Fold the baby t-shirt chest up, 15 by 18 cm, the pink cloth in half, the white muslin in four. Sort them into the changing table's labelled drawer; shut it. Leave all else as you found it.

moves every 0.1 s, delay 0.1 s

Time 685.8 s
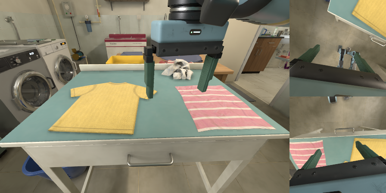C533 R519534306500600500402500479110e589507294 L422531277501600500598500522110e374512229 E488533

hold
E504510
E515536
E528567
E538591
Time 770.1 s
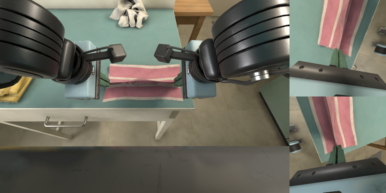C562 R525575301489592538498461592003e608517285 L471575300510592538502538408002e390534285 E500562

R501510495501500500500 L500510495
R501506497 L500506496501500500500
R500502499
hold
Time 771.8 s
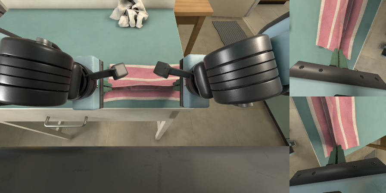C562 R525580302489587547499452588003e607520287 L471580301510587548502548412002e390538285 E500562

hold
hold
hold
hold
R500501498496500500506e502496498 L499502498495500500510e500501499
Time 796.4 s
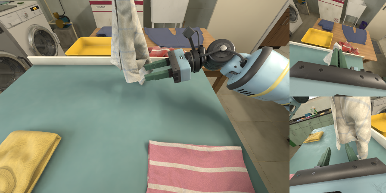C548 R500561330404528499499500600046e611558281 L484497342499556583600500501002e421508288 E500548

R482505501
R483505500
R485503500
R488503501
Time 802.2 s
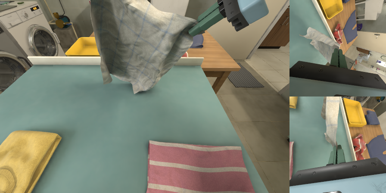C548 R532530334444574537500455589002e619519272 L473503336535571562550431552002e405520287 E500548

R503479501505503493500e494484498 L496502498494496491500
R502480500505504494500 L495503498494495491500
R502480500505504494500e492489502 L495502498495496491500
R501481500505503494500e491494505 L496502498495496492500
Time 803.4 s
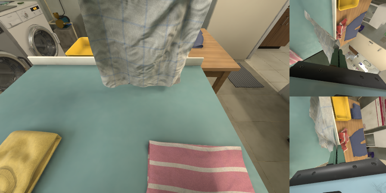C548 R533506335468575558500439579002e609506275 L468506334549568554515432572002e398529286 E500548

hold
L500500500
hold
hold
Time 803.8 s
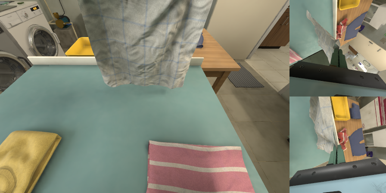C548 R533506335469575558499439579002e608506275 L468506334550568553515433573002e398529286 E500548

hold
hold
hold
hold
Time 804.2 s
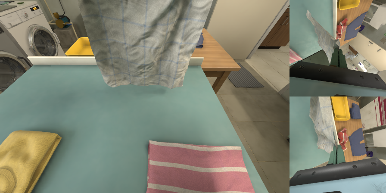C548 R533506334469575558499439579002e608506275 L468506334550568553515433573002e398529286 E500548

hold
hold
hold
hold
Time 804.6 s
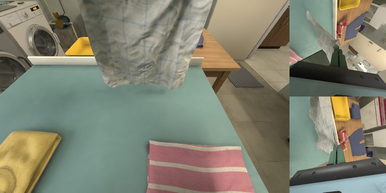C548 R533506335469575558499439579002e608506275 L468506334550568553515433573002e398529286 E500548

hold
hold
hold
hold
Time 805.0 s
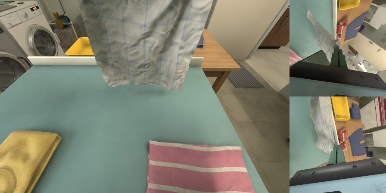C548 R533506335469575558499439579002e608506275 L468506334550568553515433573002e398529286 E500548

hold
hold
hold
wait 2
R500501506 L500500506
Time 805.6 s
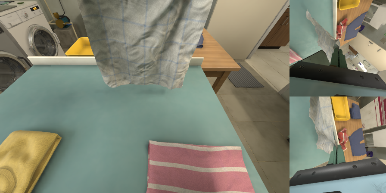C548 R533506335469575558499439579002e608506275 L468506334550568553515433573002e398529286 E500548

R500501513 L500500512
R500501518 L500501517
R500501519 L500501519
R500501521 L500500521
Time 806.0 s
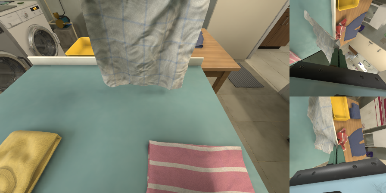C548 R533506339469575558499439579002e606506276 L468506339550569553515433573002e400529287 E500548

R500500523 L500500523
R500501524 L500501525
R500501525 L500501525501499500500
R500501526e493501503 L500500525e508493502
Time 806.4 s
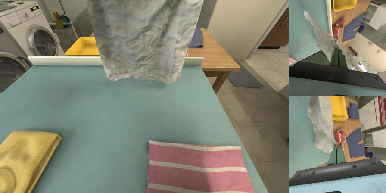C548 R533506349469575558499439579002e602507279 L468506349550569553515433573002e404528288 E500548

R500501526e487499506 L499500525
R499501524 L499500524
R500502523 L500501524
R501500522 L500499522
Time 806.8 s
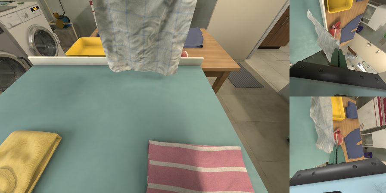C548 R532507360469575558499439579002e596507283 L468507360550568553515433573002e408526290 E500548

R500500520 L500500519
R499500517 L500500517
R499500514 L500501514
R500500508 L500500508
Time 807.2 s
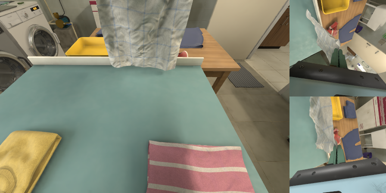C548 R533507369469575558499439579002e589507285 L468506368550568553514433572002e414523291 E500548

hold
hold
hold
hold
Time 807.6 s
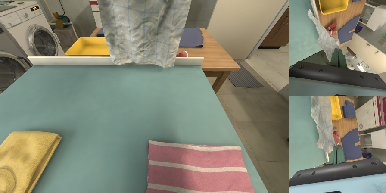C548 R533507371469575558499439579002e587507286 L468506370550568554514432572002e415522291 E500548

hold
hold
R500505495 L500505495499500500500
R500510491 L500510491
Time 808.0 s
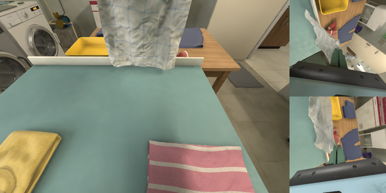C548 R533507371469575558499439579002e587507286 L468506370550568554514432572002e415522291 E500548

R501513488499500500500 L500513488499500500500
R500513486 L500514486
R500514485498501500500 L500514484498500500500
R500515484498501500500 L500515483497500500500
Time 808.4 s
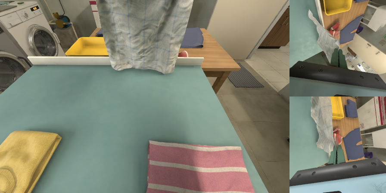C548 R533512366469576558499439579002e594510285 L468512366550569553514433573002e410528291 E500548

R501515482497500499500 L500515482497499500500e486511496
R501516480497500499500 L500516480497499500500e486510496
R500517478497500499500 L500516478496499500500e486511495
R500517478497501499500 L500517477496499500500
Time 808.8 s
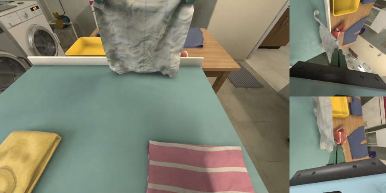C548 R533519358470578555500442582002e600512283 L468518358549571551514436576002e404534289 E500548

R500517477497501499500 L500518477496498501500
R500517475497500499500 L500517476496498500500
R500517474496500499500 L500517474495499500500
R500517474495501499500 L500517473495499500500
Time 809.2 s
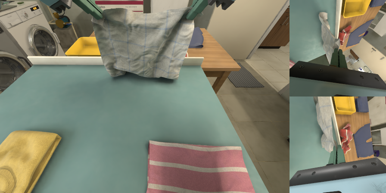C548 R533528346472581552499446584002e607516280 L468526346547574548512441580002e397540286 E500548

R500517473495501499500 L500517473494498500500
R500517473495500499500 L500517473494498501500
R500516473495500499500e509501494 L500516473494498501500
R500516473495500499500 L500516473494498500500
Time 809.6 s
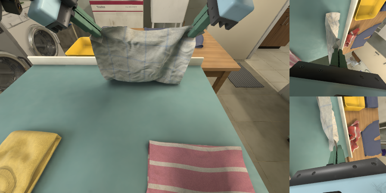C548 R533534336473584547500451587002e610517279 L468533335545578544510447584002e394544285 E500548

R500515473495500499500 L499516473494499500500
R501515473495501499500 L500515473494499500500
R500513473495501499500 L500513473494498500500
R500512474494500499500 L500512473493498501500
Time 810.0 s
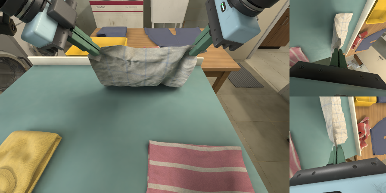C548 R533541324475588541500458591002e614519276 L468540323544581538508454588002e391547282 E500548

R500511475494500499500 L499511475493498501500
R500510475494500499500 L500510476493498501500e494498496
R500509476494500498500e503497497 L500509476493499501500e490494494
R500509478494500498500 L500508477494499500500e490493493
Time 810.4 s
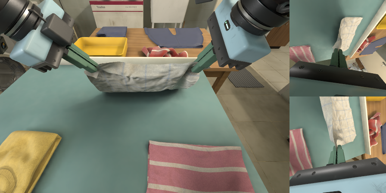C548 R533546311477592533500466594002e616519275 L468546311542586531505464593002e387547279 E500548

R500508479495501499500 L500507479495499500500e492495494
R500507480495501499500 L500507481495499500500e495498496
R501505483495500500500 L500506483495498501500
R500504485496500500500 L500505485495499501500
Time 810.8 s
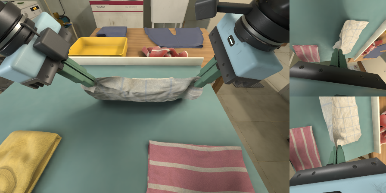C548 R533550302479594526500473596002e617519274 L468549302541588525503471596002e384546277 E500548

R500503491 L500503491497500500500
hold
L500500500
hold
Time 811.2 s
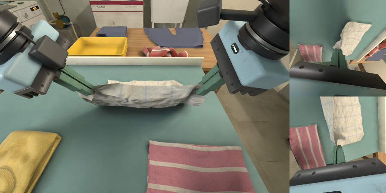C548 R533550299479595524500475597002e617519274 L468550299541589522503474597002e384546277 E500548

hold
hold
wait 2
R500501505498500500500 L500501505499501501500
R501502510497500500500 L499502510498502501500
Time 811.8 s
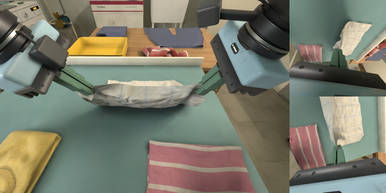C548 R533551300479595523500476597002e617519274 L468550299540589522504475597002e385546278 E500548

R501503513497500500500 L499503513498502502500
R500503513497500500500 L500503513498503502500e502495502
R500503514496500500500 L500503514498503502500e499491500
R501504515496500500500 L499504516498503502500e501494501
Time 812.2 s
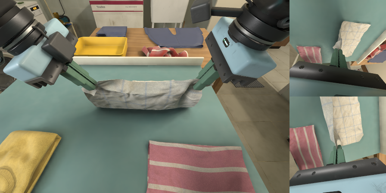C548 R533552305479596519500481598002e616520275 L468551304539590517508478597002e386546278 E500548

R501505517496500500500 L499505517497503502500
R500506517495500499500 L500506517497503502500
R500508518495500499500 L500508517496502502500
R500508518495500499500 L499509518495501501500
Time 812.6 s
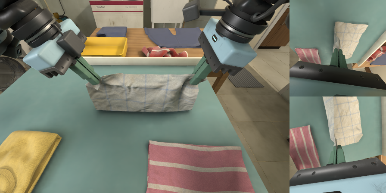C548 R533555313480597511500489599002e612523279 L467554313537592510513484598002e389545281 E500548

R500509519494500499500 L500509519495501501500
R500511519494500499500 L500510519495501502500
R500512518494500499500 L500512519494501502500
R500512518494500499500 L500513518494501501500
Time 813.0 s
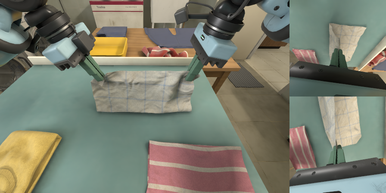C548 R533559321481598503499497600002e609525282 L467558320535593503515491599002e392546283 E500548

R500513518494500498500 L500514518494501501500
R499514517494500499500 L500514517494500502500e508496505
R500514516494500499500e486503508 L500514516494500502500e508492505
R500514516494500499500 L500514516495500501500e510496506
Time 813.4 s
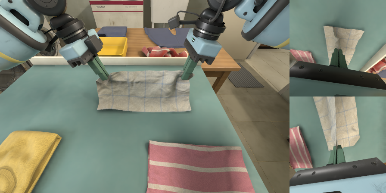C548 R533565328483598493499507600002e603528286 L467564328534594493516501599002e397546286 E500548

R500514515494500499500 L500514516495500501500
R500516514494500499500 L500515514495500502500
R500516513495500500500 L500516513495500502500
R499515512495500500500 L500515511495500501500
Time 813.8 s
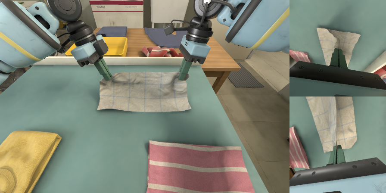C548 R533571335484597484499516599002e596530290 L467570334532594486516510598002e402546288 E500548

R500514510495500499500 L500514510495500501500
R500514509496500499500 L500514509495500501500
R500513508496500499500 L500513508496500501500
R500512507496500499500 L500512507496500501500
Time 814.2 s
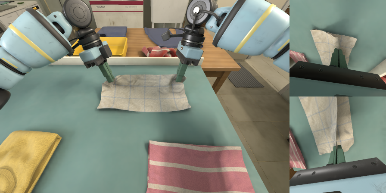C548 R533577339485596477500523597002e590533292 L467577339531593478516518597002e407548291 E500548

R499511506497500499500 L500511506497501501500
R500510505497500499500 L500510505497500501500
R500506502 L500506502
hold
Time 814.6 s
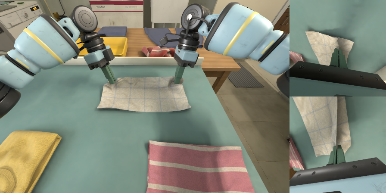C548 R533582342486595472500528596002e585536294 L467581341530592474516522596002e411549292 E500548

L500500500
hold
hold
R501502501 L499502501500501501500
R501504501499499499500 L499503501500501503500
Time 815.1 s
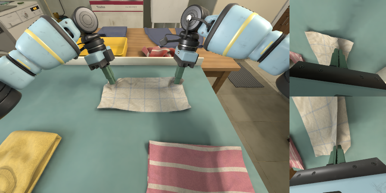C548 R533582342486595473500528596002e585536294 L467581341529592474516522596002e412549292 E500548

R501505501498499498500 L499504501500501504500
R500505501498500498500 L499504500500501504500
R501505500498500499500 L500505500500501504500
R501504500499499499510 L500504501500502504510
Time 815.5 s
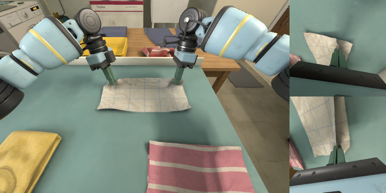C548 R533584342488595471500530596002e583537295 L467583342524593474516523596002e413549293 E500548

R501503502503499498507 L500502500502503503508
R500501503506500498509 L499499498505505502508
R500500503508500499500 L499498497506505502500
R500500504509500499506 L500498498506505502509
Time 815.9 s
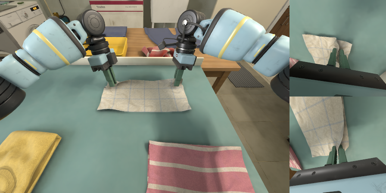C548 R534585343491596475500525597014e585537294 L467584341518596477521519596018e413548293 E500548

R501501505508500498500 L501498498505506502500
R501501505507500498500 L500498498505506502509
R501500506505500499500 L500499498506505502500
R500500507503500500500 L500499498506505502509
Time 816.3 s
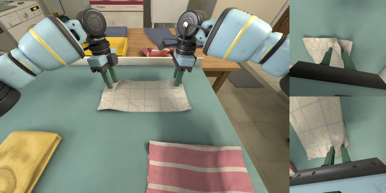C548 R534586345493599486500514599020e587536294 L467583340514598483527513595035e412548292 E500548

R500500508503500500500 L500499498505506502500
R501501509503500499500 L500498498505506502508e496496499
R502500511503500499500 L501498498505506502500
R501500511503500500500 L501498498505507502509
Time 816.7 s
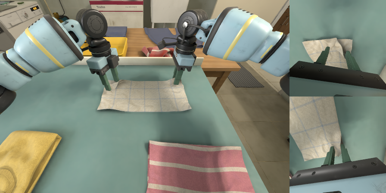C548 R534586348494599490500510600020e586535294 L467583339509599490535506593052e410547292 E500548

R501501510503499500500 L501500498504507502500
R502501509503500499500 L501499498504507502508
R502500507502500499500 L501499498504506502500
R502499505502500500500 L501499497504506502500
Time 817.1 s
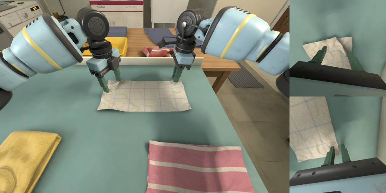C548 R535586353495600495500505600020e584535294 L467582339506600496544501590069e409546291 E500548

R503496504502500500500
R504492504502500500503
R503487503 L500499500500500500500
R503484502501500500500
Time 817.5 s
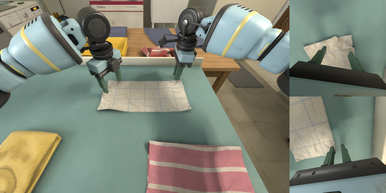C548 R536584355495600498500502600023e584534294 L467582338504600500549498587069e408546291 E500548

R503482502502500500500
R504482502
R503488501
hold
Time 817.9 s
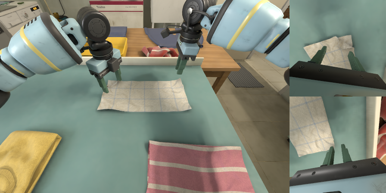C548 R538577356495600500500500600023e585531294 L467582338504600500549498587069e408546291 E500548

hold
hold
L506501502500502501495
L511502503500504502489
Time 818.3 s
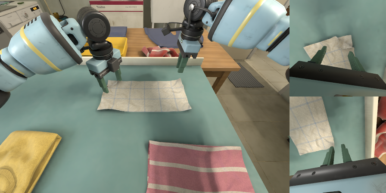C548 R538576356495600500500500600023e585530294 L468582338503600500549499587069e408546291 E500548

L512502503500505502500
L510503502500505501496
L507504502500504501500
L504505503501502501497
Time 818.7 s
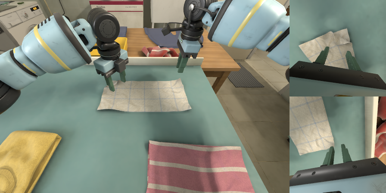C548 R538576356495600500500500600023e585530294 L473583339501600499556500583054e413545293 E500548

L503505505501501501500
L501506506
L500505506
L499503507
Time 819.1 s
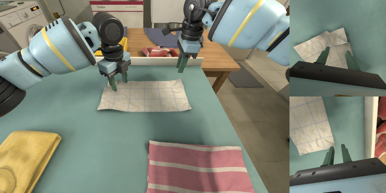C548 R538576356495600500500500600023e585530294 L473585342500600500557500582051e416546294 E500548

L497501508
L494501509
L492500510e499495500
L492500510
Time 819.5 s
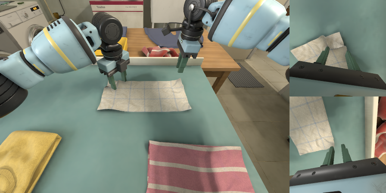C548 R538576356495600500500500600023e585530294 L472586345500600500557500582051e416546294 E500548

L492500510
L492501510
L492500511
L492500512
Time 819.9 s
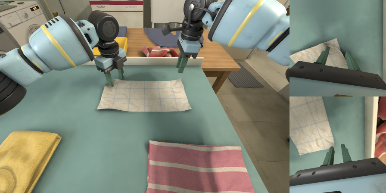C548 R538576356495600500500500600023e585530294 L468586349500600500557500582051e417545294 E500548

L492500512
L492501511
L492501509
L494500507500500500497
